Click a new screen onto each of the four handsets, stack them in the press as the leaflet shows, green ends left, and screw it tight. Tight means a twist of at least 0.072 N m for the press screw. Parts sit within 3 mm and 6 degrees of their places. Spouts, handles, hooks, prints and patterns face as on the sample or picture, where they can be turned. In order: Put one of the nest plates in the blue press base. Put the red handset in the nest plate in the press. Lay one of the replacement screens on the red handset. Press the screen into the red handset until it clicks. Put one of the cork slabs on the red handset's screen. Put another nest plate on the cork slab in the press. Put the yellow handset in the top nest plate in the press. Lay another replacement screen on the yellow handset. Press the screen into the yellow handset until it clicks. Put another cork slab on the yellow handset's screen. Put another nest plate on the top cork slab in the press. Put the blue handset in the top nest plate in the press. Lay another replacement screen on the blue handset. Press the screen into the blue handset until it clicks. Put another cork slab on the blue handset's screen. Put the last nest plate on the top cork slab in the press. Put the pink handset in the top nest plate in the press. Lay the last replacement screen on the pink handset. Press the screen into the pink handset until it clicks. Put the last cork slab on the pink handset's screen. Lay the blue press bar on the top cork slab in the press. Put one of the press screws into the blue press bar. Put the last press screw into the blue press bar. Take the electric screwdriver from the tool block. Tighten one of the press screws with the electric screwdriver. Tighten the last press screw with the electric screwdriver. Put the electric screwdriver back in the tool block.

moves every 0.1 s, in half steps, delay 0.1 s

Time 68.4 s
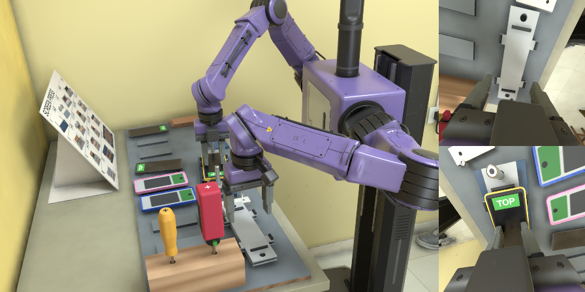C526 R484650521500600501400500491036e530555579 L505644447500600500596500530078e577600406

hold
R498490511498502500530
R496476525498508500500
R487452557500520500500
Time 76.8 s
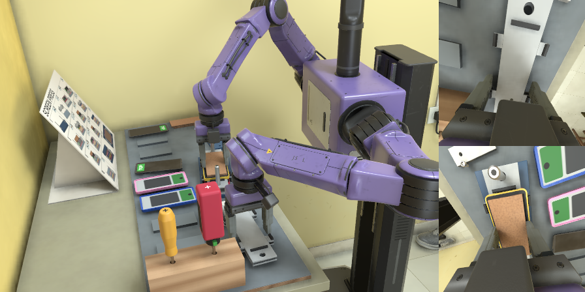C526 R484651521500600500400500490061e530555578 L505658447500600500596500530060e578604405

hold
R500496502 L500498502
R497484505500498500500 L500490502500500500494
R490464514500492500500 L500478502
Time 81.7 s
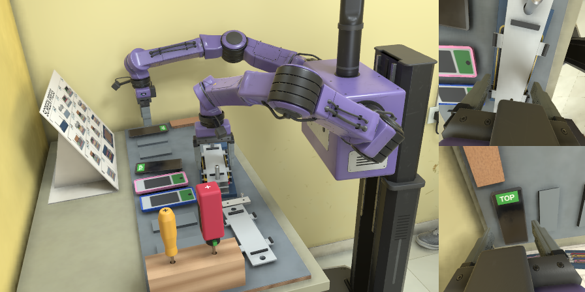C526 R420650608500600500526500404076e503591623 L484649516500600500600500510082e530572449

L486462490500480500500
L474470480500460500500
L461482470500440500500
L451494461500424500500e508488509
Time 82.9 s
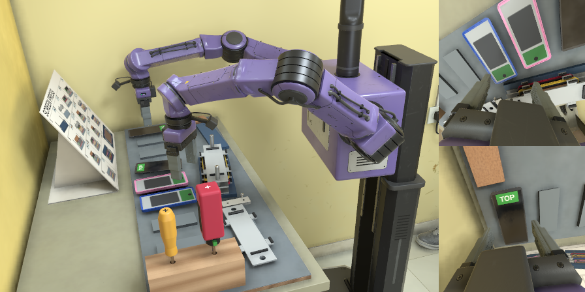C526 R420650608500600500526500404076e503591623 L463643499500600500532500595082e531567454

L445516458498416500500
L452528465500428500500
L463536474500444502500
L477534483500466502500
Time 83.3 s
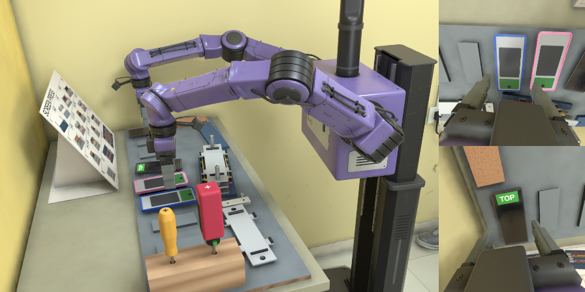C526 R420650608500600500526500404076e503591623 L454646493501600500486500599082e528569459

L488522490
hold
L500502498500498500500
hold
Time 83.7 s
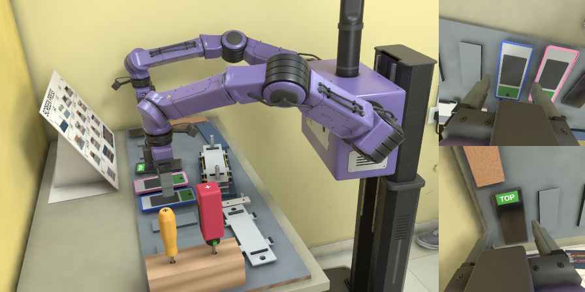C526 R420650608500600500526500404076e503591623 L452649491500600500475500597082e526571460

hold
L502518500
L502536502
L502548502
L500548500
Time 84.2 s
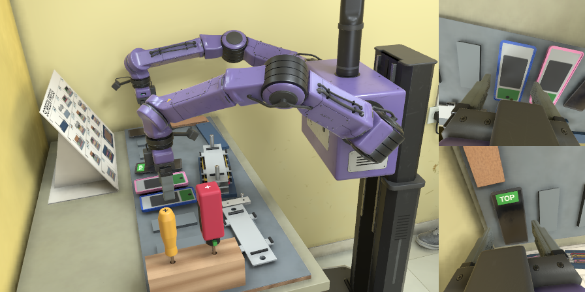C526 R421650608500600500526500404076e503591623 L452653491500600500474500597082e526571460

L500538500
L502526500
L502514500
hold
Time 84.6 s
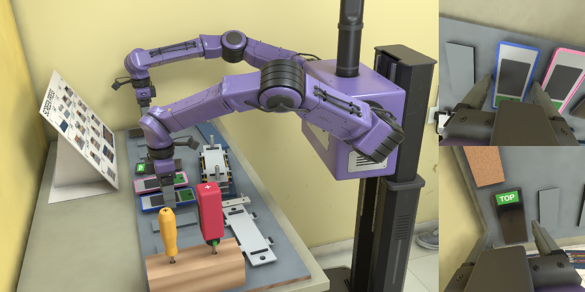C526 R420650608500600500526500404076e503591623 L452659491500600500475500597082e524573460

L500502500
hold
hold
L500500500500500500485
hold
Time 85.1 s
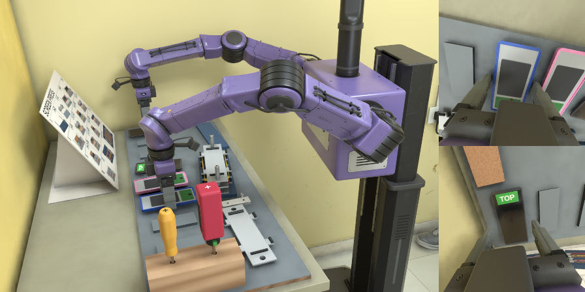C526 R420650608500600500526500404076e503591623 L452660491500600500475500597082e524574460

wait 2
L500490500500500500494
L500474500e505494495
L505442503500506500500e515482493
L512406510500516500500e525468492
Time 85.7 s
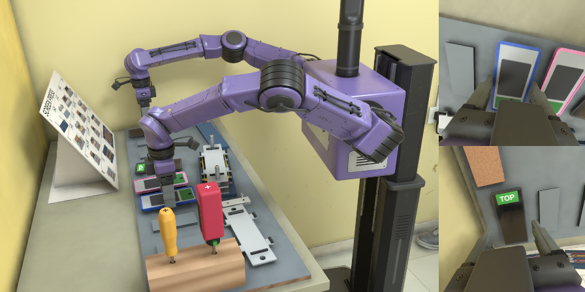C526 R420650608500600500526500404076e503591623 L452658491500600500475500597071e524573460

L524384522500534500500e533460493
L538382534500556500500e537460490
L548406545500574500500e532468487
L555440550500584500500e524480484
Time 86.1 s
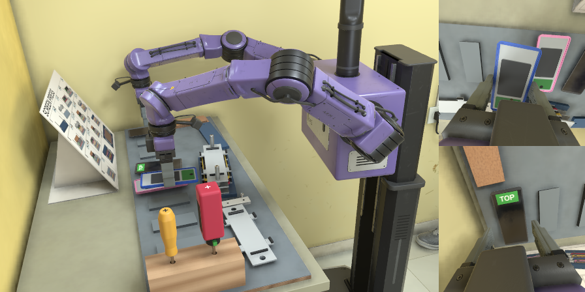C526 R420650608500600500526500404076e503591623 L455642494500600500491500600071e529567459

L557470552500588500500e516490483
L557488554500590498500e509498482
L557496554500590500500e503504483
L558498555500590500500e499506484
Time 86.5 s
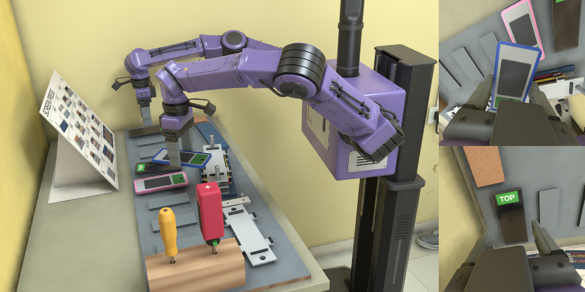C526 R420650608500600500526500404076e503591623 L464634503500600500540500592071e533565456

L559500553500588500500e498508486
L559498553500588500500e496508490
L557500554500588500500e493512493
L555502552500586500500e489514496
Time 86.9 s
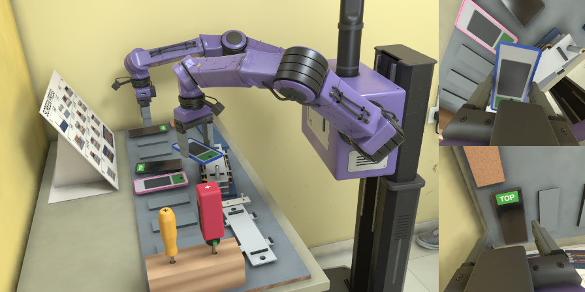C526 R420650608500600500526500404076e503591623 L474634512500600500580500560071e533566454

L550516547500576498500e485518496
L538540536500560498500
L526554524500538500500
L514556512500520500500
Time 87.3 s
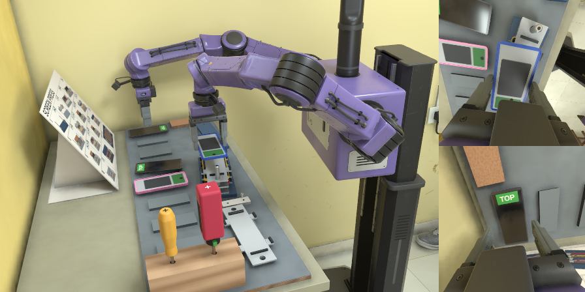C526 R421650608500600500526500404076e503591623 L482637520500600499598500518071e531569453

L507542503
L502524500
hold
hold
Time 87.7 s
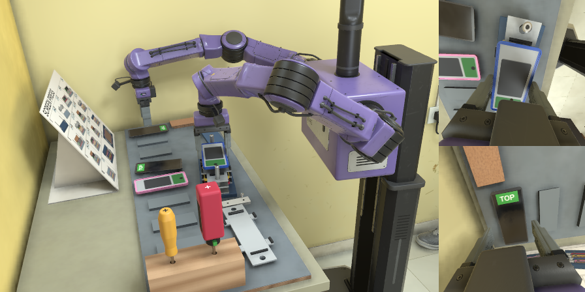C526 R420650608500600500526500404076e503591623 L484644522500600499600500510071e528571453

hold
R500518500 L502508500502500500500
R500536500498500500500 L502516500
R502548500 L502520500
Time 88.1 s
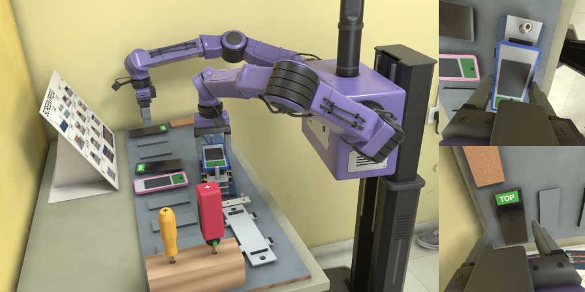C526 R420651608500600500526500404076e503591623 L484646522500600500600500510071e528571453

R500546500 L500518500
R502538500 L500512500
R500526500
hold
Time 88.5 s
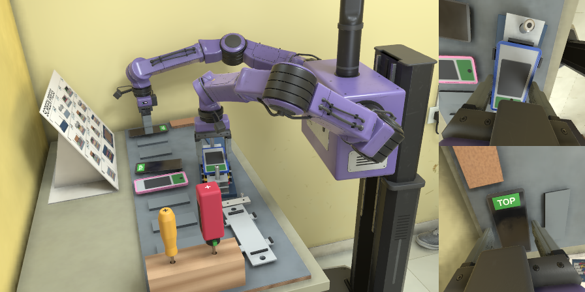C526 R421659608500600500526500404076e502593624 L484648522500600500600500509071e528573453

R500506498
hold
hold
hold
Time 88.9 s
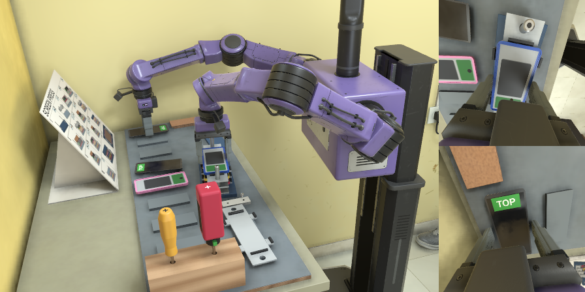C526 R420660608500600500526500404076e502594624 L484648522500600500600500509071e527573453

R500498500500500500486 L500502500502500500510
L500502500502500500507
hold
hold
hold
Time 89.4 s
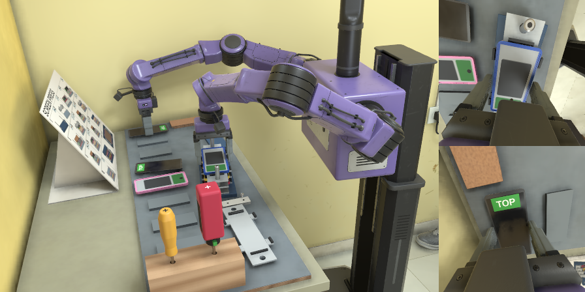C526 R420660608500600500526500404065e502594624 L484649522500600501600500510078e527573453

R500488500500500500496 L500494500
R502474498500502500500 L500490498
R510448486500508500500 L501478494e507496493
R521424470500516500500 L505466483e514492484
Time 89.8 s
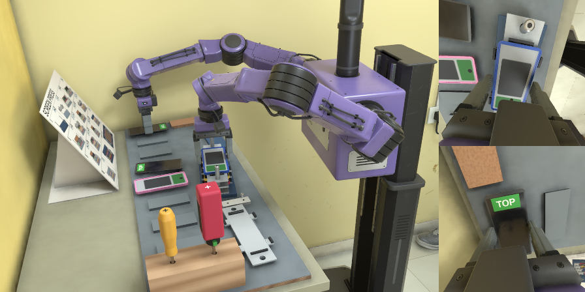C526 R420658608500600499526499403065e502593624 L484648521500600501600500509078e528573452

R543404440500532500500 L511452466498498500500e526486472
R563396411500550500500 L516444449498496500500e536482458
R581406388502564500500 L521448428500494500500
R591424376500570498500e544416485 L524454413500492500500
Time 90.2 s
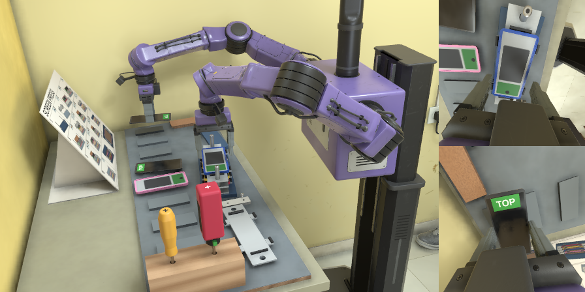C526 R428642598499600499506500400065e507584625 L486640516500600500599500511078e531571448

R594452369500574498500e541426475 L524470401500492500500
R594476369500576498500 L526480399500492500500
R594492367500576498500 L526490397498492498500
R596498367500576498500 L528496396498492498500
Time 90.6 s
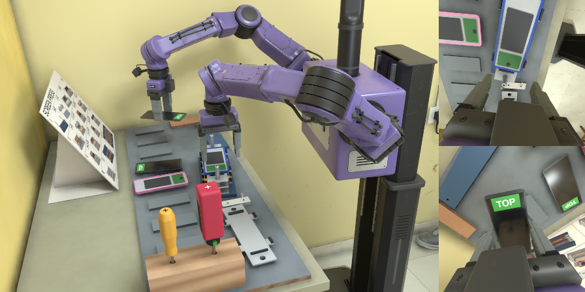C526 R443634577499600500464500407065e514570621 L490635500499600501599500515078e541570436

R596500367500576498500 L527500394498492498500e563530427
R596500367498576498500 L529502394500492500500e565538429
R594502367498576498500 L527502394500492500500e566544433
R594502367498576498500 L527506394498492500500e567548438
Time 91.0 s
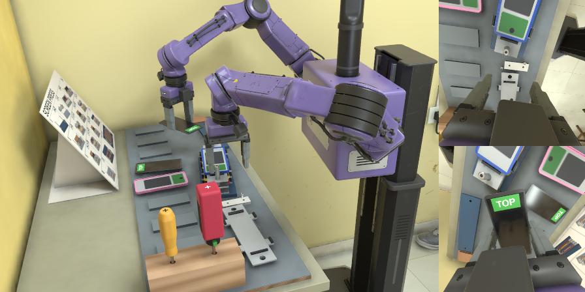C526 R459634555499600500428500431065e520560610 L495634482500600501598500520078e552574424

R594500369500576500500 L528514396498492498500
R593502371500574500500 L528524396498492498500
R584508383500568500500 L528534396498492498500
R571516399498558498500 L526544399498492500500
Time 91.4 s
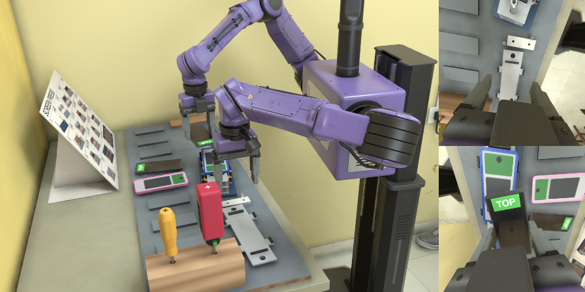C526 R475634533499600501405499468065e528553594 L500637465500600501597500525078e564583414

R548532431498540498500 L522546409498492500500
R526546461498524498500 L518544424
R512548484 L513534445498496498500
R503540495 L510524464
